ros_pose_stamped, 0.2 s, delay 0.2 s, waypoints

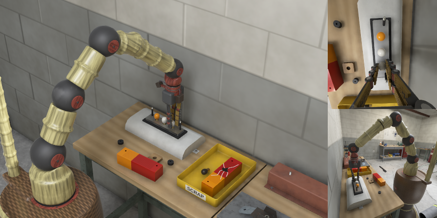R 652 -3 97, 0 0 -100, 99 11 0, 22. Camera -635 -1319 1460, 56 60 -57, 73 -68 0
pose: {position: {x: 0.6517, y: -0.0031, z: 0.0971}, orientation: {x: -0.667, y: -0.745, z: 0.000, w: 0.002}}
gripper: {position: 0.0221}

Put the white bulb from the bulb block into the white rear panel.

pose: {position: {x: 0.6515, y: -0.0033, z: 0.1011}, orientation: {x: -0.667, y: -0.745, z: 0.002, w: 0.003}}
gripper: {position: 0.0125}
